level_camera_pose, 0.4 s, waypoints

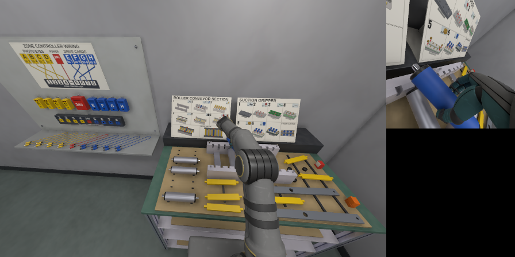R 254 548 557, 0 100 0, 97 0 25, 36, tips 13 15 104, 18 64 105, 3 64 105. Base. Camera 715, 0 60 80, 100 0 0
R564637389500600500597500525036t500500500i500500500m500500500 B500500500

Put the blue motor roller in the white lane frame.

R581640385501600500600499497021t502525493i499483496m500490497
